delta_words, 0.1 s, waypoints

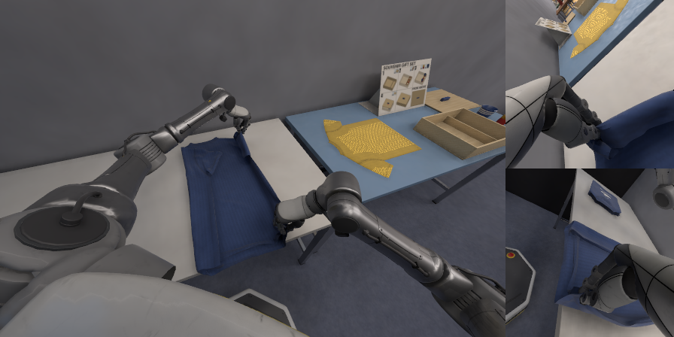R 106 556 234, 0 100 0, -100 0 7, 0, tips 17 45 135, 25 56 136, 9 55 137, -11 52 132. L -54 520 719, -6 99 16, -93 0 -38, 0, tips 17 -40 135, 26 -53 135, 9 -54 135, -11 -51 132. Base. Head 22 48. Camera 642, 0 75 67, 100 0 0

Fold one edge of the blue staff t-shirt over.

R left 14 up 2 near 6 ccw 2t505541478i495478489m496484491r500500500 L left 23 up 5 near 4 tipnear 1 ccw 1t506456477i492523489m497511494r500500500 B500500499 E496500
